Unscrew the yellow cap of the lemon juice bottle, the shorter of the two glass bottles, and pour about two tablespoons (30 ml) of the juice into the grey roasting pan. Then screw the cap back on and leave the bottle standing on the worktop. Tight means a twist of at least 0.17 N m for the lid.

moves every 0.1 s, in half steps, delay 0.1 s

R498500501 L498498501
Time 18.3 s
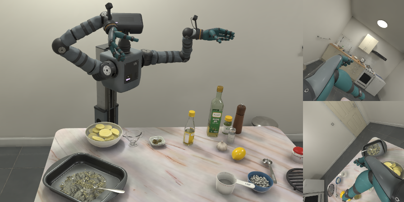C527 R478598575588532466455542421096t515488623i521606624m504606625r487607622l472604602e393609600 L608602662568518429427523436096t515512623i521394624m504394625r487393622l472396602e560652723

R498494501 L498494501
R497482502e500482500 L496482501e500484500
R497468502e499466498 L496468501e498466501
R496456501e502456499 L497454502e501458497
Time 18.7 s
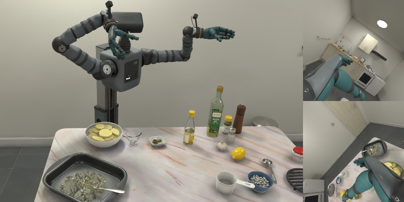C527 R478595575588532466455542421096t515488623i521606624m504606625r487607622l472604602e394607600 L608599662568518429427523436096t515512623i521394624m504394625r487393622l472396602e560650723

R496446501e504452502 L498448501e502454492
R498450501e504454502 L498450501e501454494
R498462501e502460499 L498460501e500460500
R498462501e500462500 L497460502e500462500
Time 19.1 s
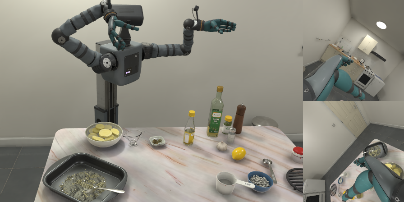C527 R478584575588532466455542421096t515488623i521606624m504606625r487607622l472604602e394597600 L608589662568518429427523436096t515512623i521394624m504394625r487393622l472396602e560640722

R496462501e500462500 L497460502e501464497
R496464501e499462498 L497464502e500464500
R498474501e498466494 L497474499e498468508
R498488501
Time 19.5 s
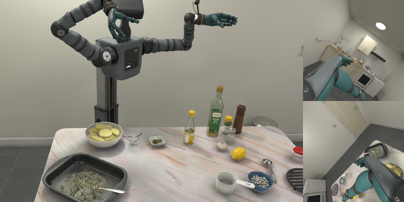C527 R478576575588532466455542421096t515488623i521606624m504606625r487607622l472604602e394588600 L608581662568518429427523436096t515512623i521394624m504394625r487393622l472396602e560631722

hold
hold
L497496502
hold
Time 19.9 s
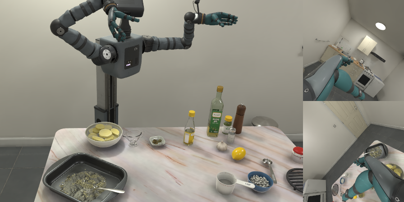C527 R478576575588532466455542421096t515488623i521606624m504606625r487607622l472604602e393586600 L608580662568518429427523436096t515512623i521394624m504394625r487393622l472396602e560629723

hold
Li499500500m500507500r500502500
Li497500500m500533494r500520501l501508504
Li495500500m501555473r501551487l503537506
Li495500500m502551457r502562458l507561486
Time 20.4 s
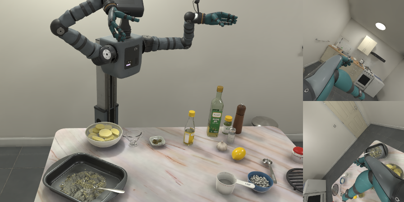C527 R478576575588532466455542421096t515488623i521606624m504606625r487607622l472604602e393586600 L608580662568518429427523436096t515512623i520394624m504406625r487399622l472397603e560629723

R497500502 Lm502528461r502542447l506553460
Lm501509478r502516462l505527456
Lm500503492r501502486l501504474
Lm500500494r500500498l500500491
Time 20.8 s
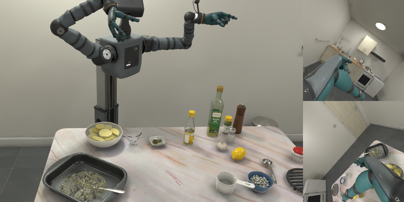C527 R478576575588532466455542421096t515488623i521606624m504606625r487607622l472604602e393586600 L608580662568518429427523436072t515512623i515395624m506456580r490460572l479462572e560629723

Lr500500498
Ll500500498
Lr500500498l500500498
Lr500500498
R498500501501500497500 Ll500500498
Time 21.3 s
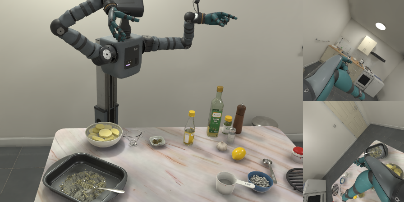C527 R478576575588532466455542421096t515488623i521606624m504606625r487607622l472604602e393586600 L608580662568518429427523436072t515512623i515395624m506456574r490461568l479461562e560629723

R502502499506498494500 Lr500499499
R505506497511498488500
R511508495517496482500e494510492
R516512494522496476500e493512493
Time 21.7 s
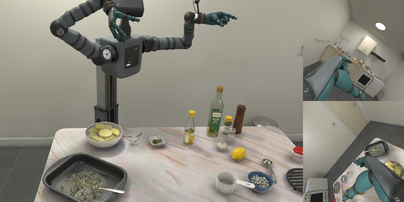C527 R479576574590529468458547423096t515488623i521606624m504606625r487607622l472604602e393587598 L608580662568518429427523436072t515512623i515395624m506456574r490460566l479461560e560629723

R517514496531494470500e492518488
R521514496536494464500e493524483
R526512495544494459500e495528477
R529514497554492455500e493532476
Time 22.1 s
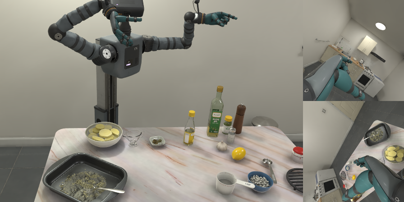C527 R484579573596514477474571435096t515488623i521606624m504606625r487607622l472604602e391591596 L608580662568518429427523436072t515512623i515395624m506456574r490460566l479461560e560629723

R531512499561494450500e495536474
R532510501568494447500e497540473
R534506501577492446500e500542471
R533502500586492445500e502548467
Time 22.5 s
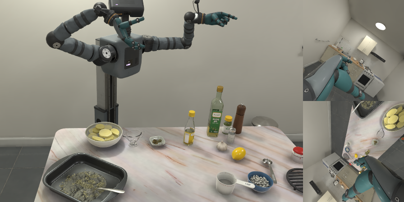C527 R492580573597486481509596475096t515488623i521606624m504606625r487607622l472604602e390600590 L608580662568518429427523436072t515512623i515395624m506456574r490460566l479461560e560629723

R532500498596492446500e507548467
R531496496604488448500e510548467
R530494495610486449500
R529496490615486453500
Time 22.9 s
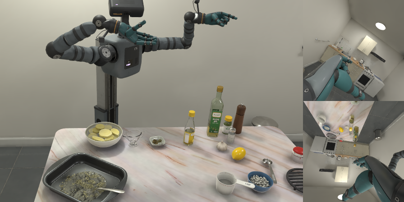C527 R500579571588465468547576546096t515488623i521606624m504606625r487607622l472604602e391610583 L608580662568518429427523436072t515512623i515395624m506456574r490460566l479461560e560629723

R528500484620482456500
R529502478623480457500
R532508476625478460500
R537520473627476466500
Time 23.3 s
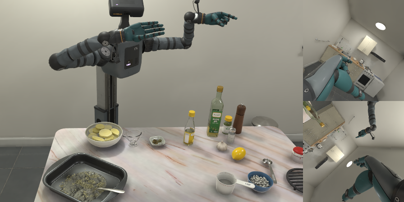C527 R507579567582476449550490586096t515488623i521606624m504606625r487607622l472604602e396621576 L608580662568518429427523436072t515512623i515395624m506456574r490460566l479461560e560629723

R541530471626476469500e550552467
R543538474623476471500e549546472
R545552477620476475500e549542477
R548562482615480479500e553536479
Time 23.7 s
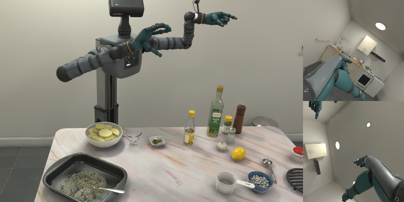C527 R517587560590505456525412540096t515488623i521606624m504606625r487607622l472604602e406632569 L608580662568518429427523436072t515512623i515395624m506456574r490460566l479461560e560629723

R551572490610484482500e557530481
R552580499604488486500e561526484
R549584506597492491500e558522486
R544588512590496495500e555518490
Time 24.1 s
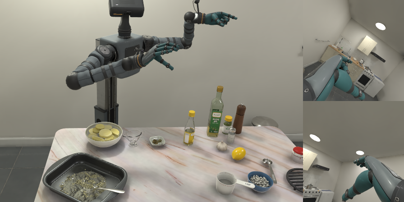C527 R529604559596520481511409459096t515488623i521606624m504606625r487607622l472604602e418639565 L608580662568518429427523436072t515512623i515395624m506456574r490460566l479461560e560629723

R537588519580500497500e553518493
R531586525570504501500e552514495
R523582528563506504500e547508495
R516576528552508506500e544504497
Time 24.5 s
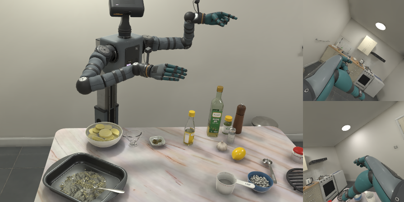C527 R538624563597525496510451413096t515488623i521606624m504606625r487607622l472604602e429643564 L608580662568518429427523436072t515512623i515395624m506456574r490460566l479461560e560629723

R510568527543510507500e539504498
R505558526536510507500e536502500
R501550523530508506500e526502500
R498540518522508504500e522502500
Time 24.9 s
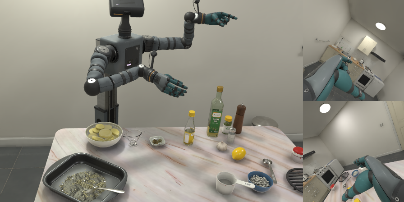C527 R541640569595531500504485401096t515488623i521606624m504606625r487607622l472604602e438644563 L608580662568518429427523436072t515512623i515395624m506456574r490460566l479461560e560629723

R496532515516508506500e519502499
R497520509511504505500e516500502
R496510505506502501500e508500502
hold
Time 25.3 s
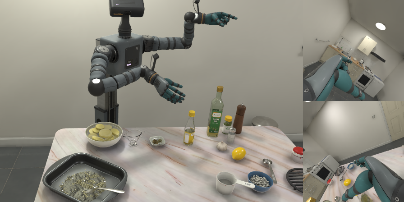C527 R541647572594534499499499400096t515488623i521606624m504606625r487607622l472604602e441644563 L608580662568518429427523436072t515512623i515395624m506456574r490460566l479461560e560629723

hold
R498498501
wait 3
R496498501
R493498500
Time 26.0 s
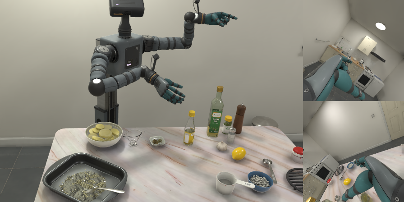C527 R541648573594534499499500400096t515488623i521606624m504606625r487607622l472604602e442644563 L608580662568518429427523436072t515512623i515395624m506456574r490460566l479461560e560629723

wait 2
R498500501
hold
Lt500498501i500506502
R498504501 L488504493504506495500t500493502i500513502
R500510500 L478510486509512489500t500488501i500516501
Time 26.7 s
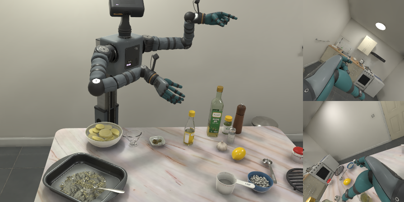C527 R541648572594534499499500400096t515488623i521606624m504606625r487607622l472604602e441644563 L608580662568518429427523436071t515512623i515396624m506456574r490460566l479461560e560629723

R502516499 L471512481513518484500t500487501i500512500
R503520501 L465514476516522480500i500509500
R503522501 L467514472517524479500i500505500
R502522499 L475512469518524481500i500504500
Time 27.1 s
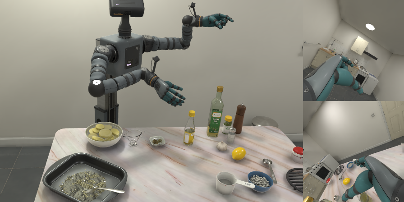C527 R542651572594534499499500400096t515488623i521606624m504606625r487607622l472604602e442646564 L603583658561518422423537448048t515498626i515413626m506456574r490460566l479461560e557632730

R502524499e502520506 L478510467518524481500t500498498i500504500
R500522500e500524507 L478508467517526479500t500493499
R500522500e501524509 L476510468517526479500t500491500
R500522500e501522509 L473512470517524479500t500494500i500508499r500500499l500500499
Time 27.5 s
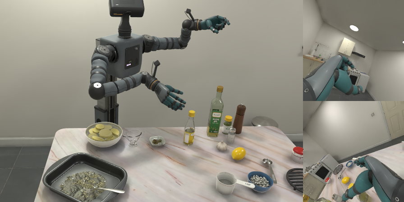C527 R543657572594534499499500400096t515488623i521606624m504606625r487607622l472604602e442650565 L597586650548521415422555470041t515494625i515419626m506456574r490460566l479461560e554633735

R500524500e499522510 L470514472517524479500t500501500i500501500
R500524500e499522510 L468516471517524479500t500499500i500501500
R498522501e499522510 L466518470517524479500t500498500i500496500l501500500
R498522501e499522510 L462518472518524481500i500498500r500500501
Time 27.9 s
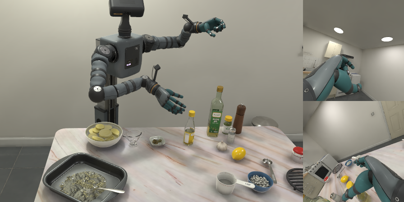C527 R544662572594534499499500400096t515488623i521606624m504606625r487607622l472604602e441655567 L591589643535526410429570492036t515490625i515422626m506456574r490460565l478461559e551632740

R497522502e497520509 L460518472518524481500
R493522504e497520509 L457518471517526479500
R492520506e495520511 L455520472517526479500
R490520507e492518510 L453520473517524479500
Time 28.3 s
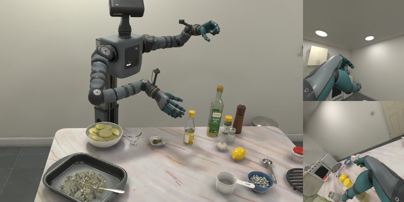C527 R544667573594534499499500400096t515488623i521606624m504606625r487607622l472604602e440659569 L582594636523534409442580516034t515487625i515420625m506456574r490460566l479461559e550631741

R490520507e492518510 L451522473517524479500
R490518507e491518511 L448522472518524481500
R489518505e491518511 L448522472518524481500
R489518505e491518511 L448522472517524479500
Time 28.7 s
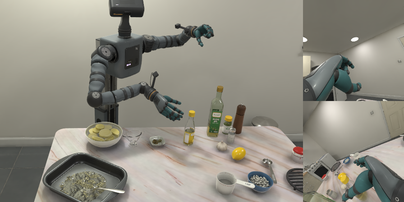C527 R542672574594534499499500400096t515488623i521606624m504606625r487607622l472604602e438664572 L572599630512544411459584536034t515487625i515420626m506456574r490460566l479461559e551630740

R490518507e492518513 L452520472517524479500
R490518507e492516513 L458518470519526478500
R490518507 L461516471519526478500
R488518508 L460516469517524479500
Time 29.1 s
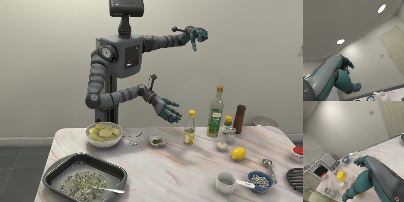C527 R540676575594534499499500400096t515488623i521606624m504606625r487607622l472604602e435667574 L562604623504555416481582553034t515487625i515420625m506456574r490460566l479461559e554629736

R488516508 L460518469517524479500
R487516506e491512511 L462516468517524479500
R487516506e488516515 L460516469517524479500
R488516508e490516514 L460516469519524478500
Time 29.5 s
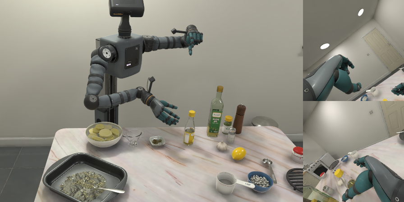C527 R538680576594534499499500400096t515488623i521606624m504606625r487607622l472604602e433670576 L554608616498566425505575565034t515487625i515420626m506456574r490460566l479461559e559628725

R488514508e492514513 L460516469517524479500
R490514507e492514513 L462516468518524481500
R492516506e492514513 L462516468517524479500
R493518504e493514514 L460516469517524479500
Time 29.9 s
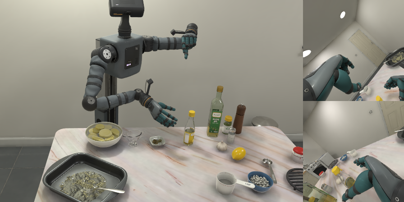C527 R536683578594534499499500400096t515488623i521606624m504606625r487607622l472604602e430673579 L545613609496576436530563572034t515487625i515420626m506456574r490460566l479461559e562626712

R493520504e494514516 L460516469517524479500
R493520504e494514516 L461516471517522479500
R496520505e496514515 L461518471517522479500
R496520505e496514515 L460516469517524479500
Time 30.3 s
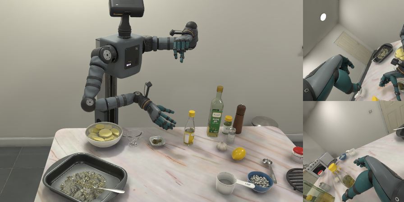C527 R535688579594534499499500400096t515488623i521606624m504606625r487607622l472604602e428676583 L537617602498585447552546572034t515487625i515420626m506456574r490460566l479461559e563622698

R496518505e497512517 L461516471517524482500
R496518505e497512517 L462516472517522482500
R496516505e496512515 L467514476515518483500
R496514505e496512515 L471512481512516485500
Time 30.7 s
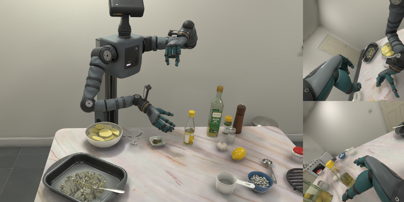C527 R535692579594534499499500400096t515488623i521606624m504606625r487607622l472604602e426679586 L529621595503591459571527566034t515487625i515420626m506456574r490460566l479461559e560617683

R496510505 L476508485508514487500
R498508504 L481508489508512490500
R499504503 L488504493
R499502503
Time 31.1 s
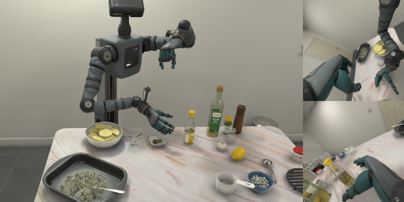C527 R534695579594534499499500400096t515488623i521606624m504606625r487607622l472604602e425680589 L524624591508594466580514559034t515487625i515420626m506456574r490460566l479461559e556613674

L501500504500500500500
hold
hold
hold
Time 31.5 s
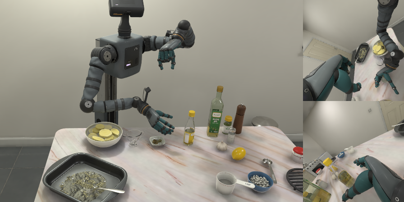C527 R534695580594534499499500400096t515488623i521606624m504606625r487607622l472604602e425681589 L523624591508594467580513558034t515487625i515420626m506456574r490460566l479461559e555613674

L498498504
R501498504 L499498506
L499498506
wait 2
R518512495t500504501i500496501m500496500r500496500l500497502e516514513
R540524488501500497500m500495500r500495500e533526528
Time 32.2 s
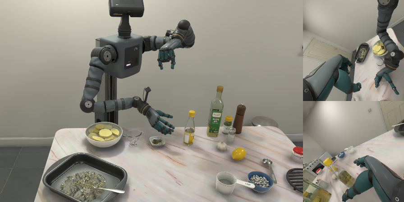C527 R534695580594534499499500400096t515488623i521606624m504606625r487607622l472604602e425681589 L523624591508594467580513558034t515487625i515420626m506456574r490460566l479461559e555613674

R553532486499500496500i500495501m500495500r500495500l500497502e544532538
R561534484499500496500t500507500i500494500m500493500r500494500l500495503e553532544
R563530487t500506500m500495500l501492504
R565520493t500506500i500496500m500495500r500495500l500497502e566514528
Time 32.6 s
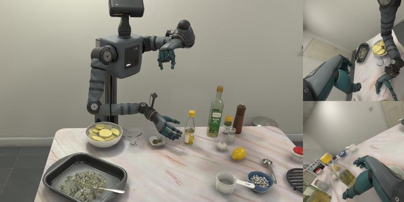C527 R546702576595532499499500400091t515493624i521599626m504600625r488600622l472600605e434687597 L523624591508594467580513558034t515487625i515420625m506456574r490460566l479461559e555613674

R561510498t500505500i500495500m500495500r500495500l500497501e566510531
R552506502t500502500i500499500m500499500r500495500l500498501
R543504503t500511501i500495501m500498500
R534500501t500501500i500499500m500498500
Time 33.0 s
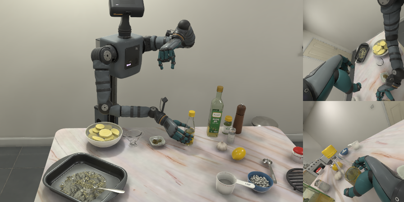C527 R559706575595531499499500400078t515500624i521593625m504594625r488594622l473593608e447689603 L523624591508594467580513558034t515487625i515420625m506456574r490460566l479461559e555613674

R517498501t500507500i500496500
Rt500496499i500500499
Rt500497500
Rt500502500i500498500m500497500r500497500l500497501
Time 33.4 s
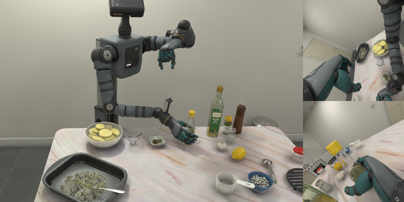C527 R564706575595531499499500400070t515506624i521590626m504592625r488592622l472593608e452689604 L523624591508594467580513558034t515487625i515420626m506456574r490460566l479461559e555613674

R499500503t500506500i500494500m500495500r500495500l500495501
Rt500505500m500495500r500495500l500496501
Rt500504500i500495500m500495500r500495500l500494500
Rt500504500i500495500m500495500r500495500l500494500
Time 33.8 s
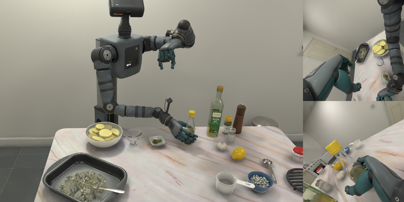C527 R564706575595531499499500400064t515508624i521586625m504588625r488588622l472589609e452689604 L523624591508594467580513558034t515487625i515420626m506456574r490460566l479461559e555613674

Rt500504500i500495500m500495500r500495500l500495500
Rt500504500i500495500m500495500r500495500l500494500
Rt500504500i500495500m500495500r500495500l500494500
Rt500504500i500495500m500495500r500495500l500499500
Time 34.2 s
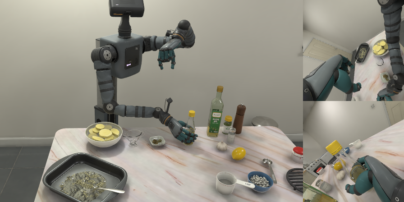C527 R564706575595531499499500400054t515512624i521580625m504582625r488582622l472582609e452689604 L523624591508594467580513558034t515487625i515420626m506456574r490460566l479461559e555613674

Rt500504500i500495500m500495500r500495500
Rt500504500i500495500m500495500r500495500
Rt500504500i500495500m500495500r500495500l500501500
Rt500504500i500495500m500495500r500495500
